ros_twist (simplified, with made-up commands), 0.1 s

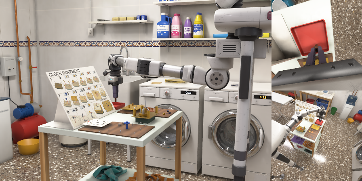R 883 -242 71, 0 0 -100, -3 -100 0, 11. Base. Camera 53 1456 403, 37 -91 -16, -93 -38 0

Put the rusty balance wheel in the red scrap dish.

twist: {linear: {x: 0.000, y: -0.001, z: -0.042}, angular: {x: 0.00, y: 0.00, z: 0.00}}
gripper: {position: 0.000}
cmd_vel: {linear: {x: 0.000, y: 0.000}, angular: {z: 0.00}}
